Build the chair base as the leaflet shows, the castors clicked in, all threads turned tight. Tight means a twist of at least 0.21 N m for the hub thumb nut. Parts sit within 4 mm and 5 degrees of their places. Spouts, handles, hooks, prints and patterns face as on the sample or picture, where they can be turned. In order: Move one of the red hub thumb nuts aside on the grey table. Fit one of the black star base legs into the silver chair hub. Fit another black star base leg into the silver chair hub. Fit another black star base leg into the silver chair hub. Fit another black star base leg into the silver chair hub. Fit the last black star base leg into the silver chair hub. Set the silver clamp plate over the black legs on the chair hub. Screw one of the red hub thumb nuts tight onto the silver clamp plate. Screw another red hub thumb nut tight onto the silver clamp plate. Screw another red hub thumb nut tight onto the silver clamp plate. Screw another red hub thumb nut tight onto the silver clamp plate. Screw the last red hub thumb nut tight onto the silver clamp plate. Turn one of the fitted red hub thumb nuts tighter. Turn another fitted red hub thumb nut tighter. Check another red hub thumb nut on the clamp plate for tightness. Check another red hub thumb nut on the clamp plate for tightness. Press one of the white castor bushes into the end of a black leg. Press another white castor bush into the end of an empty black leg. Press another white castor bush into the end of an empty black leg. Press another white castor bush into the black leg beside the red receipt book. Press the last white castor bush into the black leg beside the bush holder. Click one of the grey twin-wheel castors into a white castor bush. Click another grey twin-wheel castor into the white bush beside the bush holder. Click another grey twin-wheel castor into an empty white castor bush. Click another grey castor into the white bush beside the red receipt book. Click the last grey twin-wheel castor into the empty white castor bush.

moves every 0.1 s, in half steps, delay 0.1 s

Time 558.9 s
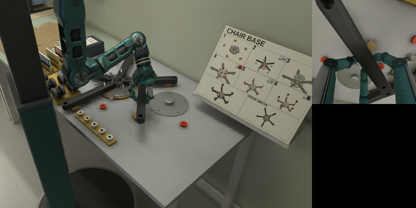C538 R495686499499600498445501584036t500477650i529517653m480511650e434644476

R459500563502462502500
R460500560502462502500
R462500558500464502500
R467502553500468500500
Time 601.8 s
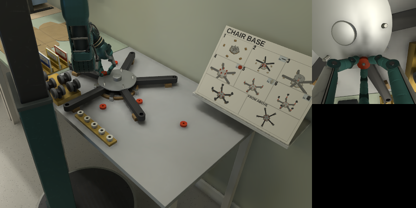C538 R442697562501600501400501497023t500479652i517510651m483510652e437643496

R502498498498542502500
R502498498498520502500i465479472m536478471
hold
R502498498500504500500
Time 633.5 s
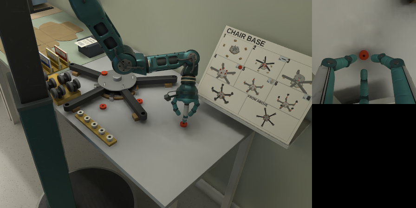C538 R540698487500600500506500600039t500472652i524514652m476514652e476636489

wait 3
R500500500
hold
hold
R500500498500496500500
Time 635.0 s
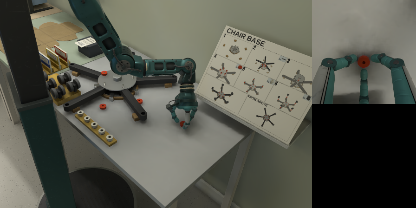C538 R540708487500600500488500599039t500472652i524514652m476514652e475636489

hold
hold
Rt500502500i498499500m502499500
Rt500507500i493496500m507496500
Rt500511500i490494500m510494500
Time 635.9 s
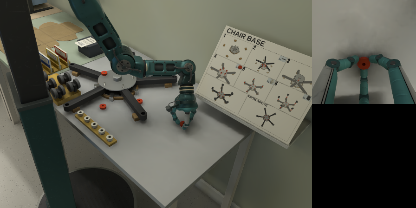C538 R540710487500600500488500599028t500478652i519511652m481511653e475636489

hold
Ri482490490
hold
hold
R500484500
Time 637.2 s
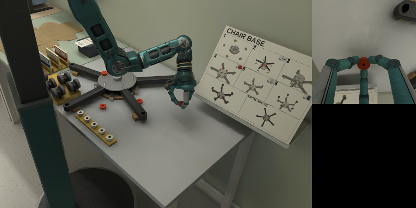C538 R534684493501600501480500598025t500479651i518510651m482510652e470638489

R425490587500464502500
R425500587500462500500
R428502582500460500500
R432502579500460502500
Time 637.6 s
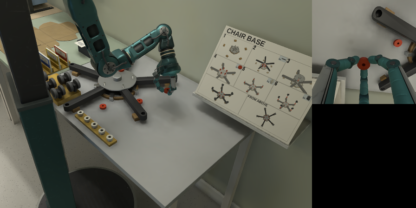C538 R519682511501600500455501589025t500479651i518510651m482510652e458641491

R434502578502460502500
R435502576502460502500
R435502574502460500500
R435500574502460500500
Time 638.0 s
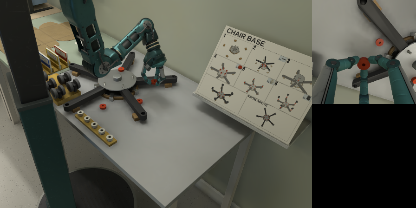C538 R504682527501600500430500572025t500479651i518510651m482510652e451643492

R435500576502460502500
R437500576500460502500
R437500576500462502500
R437500574502464502500
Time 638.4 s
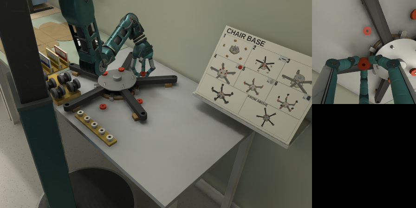C538 R491682543501600501412500548025t500479651i518510651m482510652e447643494

R440502569502466502500
R458512548502474500500
R477520528502486500500
R490516510
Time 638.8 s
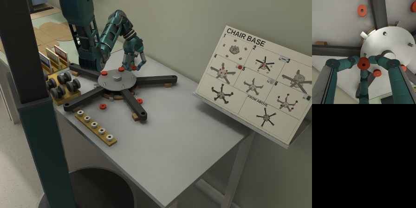C538 R480684556501600501404500528025t500479651i518510651m482510652e445642498

hold
R500500500500500502500
hold
hold
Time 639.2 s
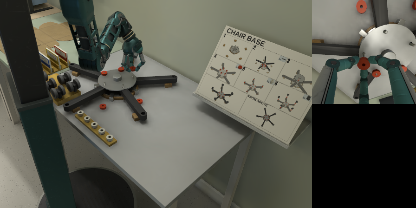C538 R479685557500600502404499527025t500479651i518510651m482510652e445642498

R502512500
R502524500
R502530498
R500530498
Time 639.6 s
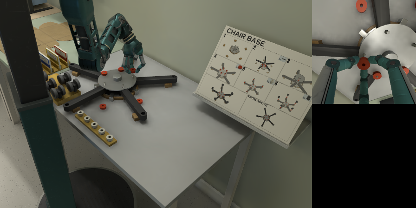C538 R479689557500600502404499527025t500479651i518510651m482510652e445642498

R500526500502500498500
R500522500
R500518500
R500514500
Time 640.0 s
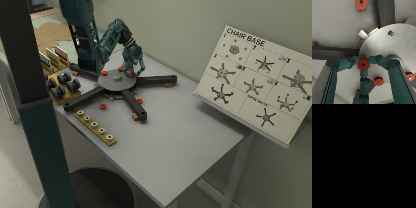C538 R479694557501600502404500527025t500479651i518510651m482510652e445642497

R500508500
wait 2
Rt500510495i487493493m514491492
Rt500503499i495498498m505497498
Rt500499500i501500500m499500500
Rt500499500
Rt500498500i501501500m499501500
hold
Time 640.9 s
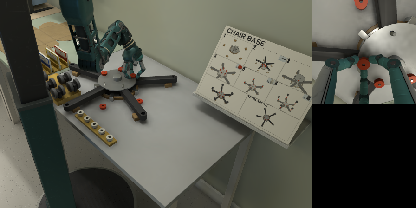C538 R479695557501600502404500527029t500477652i519511652m480512652e445642497

R506500499498498500500
R530498497498484500500
R549494497496472501500m500500499
R520496508498478500500t500501500
R475498526500490500500
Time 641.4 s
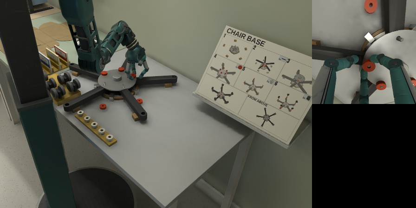C538 R484695556500600500401500517033t500476652i522513652m478513653e446642497

R449500536500484498500t500499500i501500500m499500500
R446498541502474500500t500499500
R467500507502480500500i494497498
R492502463500488500500
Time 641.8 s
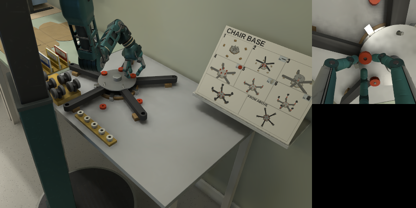C538 R477695562500600500400500504034t500476652i524514653m479512652e445642498

R504502434500482502500i499499500
R506504425498474502500t500505499
R515500466500480500500t500508498
R533498517500490500500
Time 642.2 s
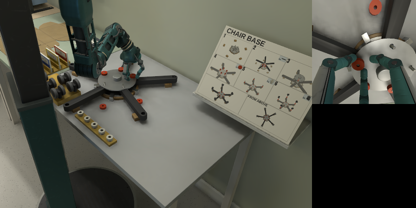C538 R477695552500600500401500489034t500473653i521512652m478512652e442644487

R547500547500484500500t500501500
R552502550500476498500t500499500
R515502529500482500500m507496498
R466500512500490500500
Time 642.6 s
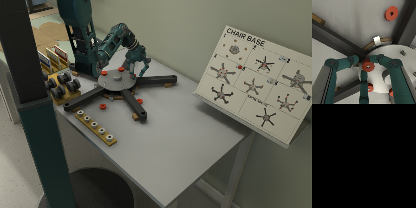C538 R484695558500600500403500475034t500477652i521512652m476514653e445643492

R434498509502482500500m501499500
R429498512502474500500i496498498
R466500493500480500500i494496497
R509502465500490500500
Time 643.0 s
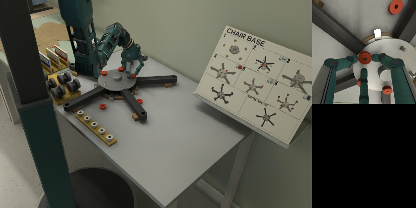C538 R475695560501600500407501462034t500476652i524514653m479512652e443643490

R532504442500484502500i499500500
R534504433498474502500t500504499
R527500473498480500500t500507498
R523498528500490498500
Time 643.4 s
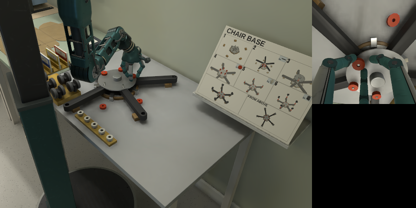C538 R479695552500600500414500450034t500473653i521512651m479512652e441644481

R524500562500484500500t500501500
R529502567500474500500
R502502534500480500500t500499500m506497498
R462500496502490500500
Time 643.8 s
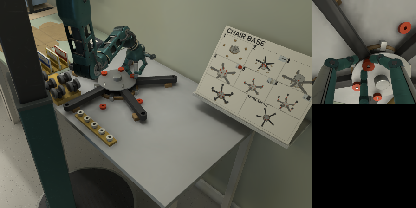C538 R483695560500600500422500438034t500476652i521512652m476514653e444644489

R436498480502488500500m501500500
R430500481500482502500
R471500482500486500500i494496498
R522502470
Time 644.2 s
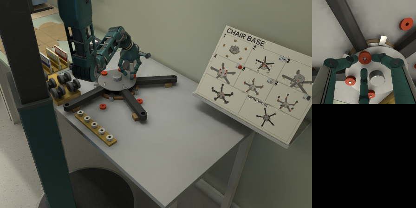C538 R474695558500600500429500430034t500475652i523514653m479512652e442644484

R548504457i499500500
R550504448t500505499
R531502483t500508498
R515498531
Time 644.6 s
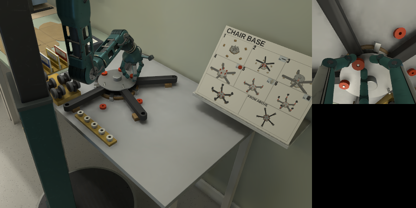C538 R481696552500600500431500428034t500473653i521512652m478512652e440644479

R512498563t500501500
R517500568t500499500
R496502536m507496497
R464500496t500499500i501500500m504498498
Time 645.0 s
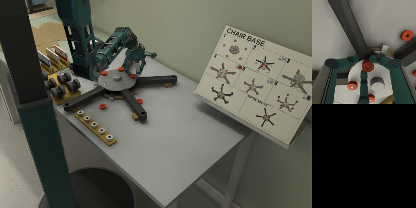C538 R483695561500600500431500428034t500477652i521512652m475514653e444644488

R439498477m501500500
R432500478
R473500479i493496498
R522502470
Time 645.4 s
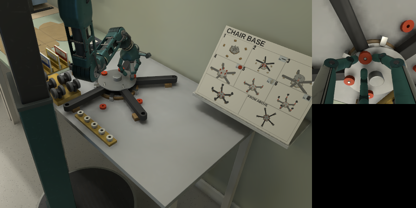C538 R474695558500600500431500428035t500476652i524514653m478513652e441644484

R548504458i499499500
R550506448t500504499
R531502481t500507498
R515498529t500505499
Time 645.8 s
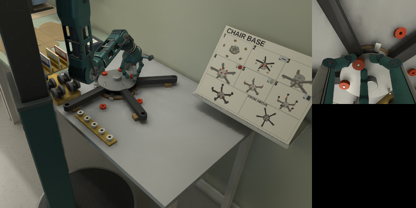C538 R481696552500600500431500428035t500472653i521512652m478513652e440644479

R512498563t500501500
R518498570t500499500
R496502536m507496497
R464502496t500499500i501500500m504498498
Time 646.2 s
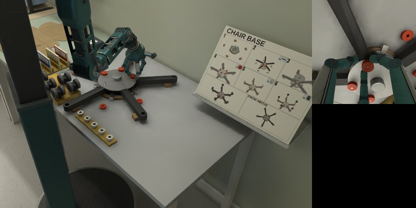C538 R483695561500600500431500428035t500476652i521512652m475514653e444644488

R439500477m501499500
R434500478
R473498479i493496498m499500501
R519502477
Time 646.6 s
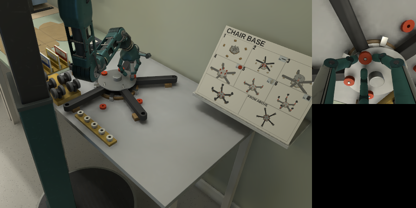C538 R474696558500600500431500428035t500475652i524514653m478512652e441644484

R538504487i499499500
R534502496
R518498500t500504499
hold
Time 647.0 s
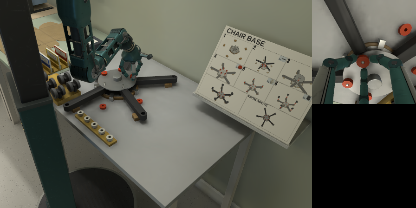C538 R479696557500600500431500428034t500474652i521512652m478513653e441644483

R498500500t500500501i501500500
Rt500499500
R500502502
hold
